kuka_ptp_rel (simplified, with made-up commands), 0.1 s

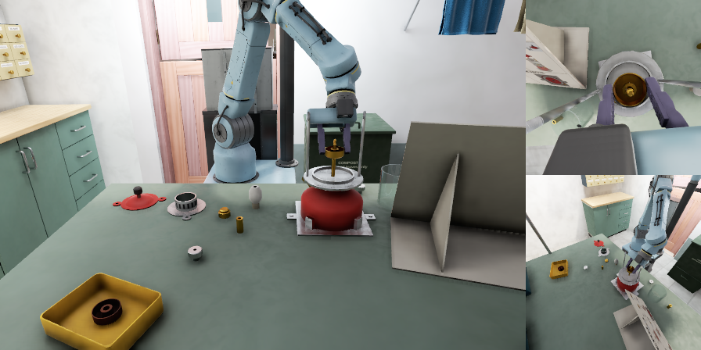R joints -52 15 -8 110 -50 39 63, 478 306 172, 58 2 -82, 1 -100 -1, 41. Torso joints 392. Base. Camera 1184 180 405, -92 -7 -39, -6 100 -3

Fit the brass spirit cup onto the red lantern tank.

PTP_REL {A1 -0.44, A2 0.81, A3 -0.61, A4 0.98, A5 -1.02, A6 -1.75, A7 2.41}
GRIP(31.7)
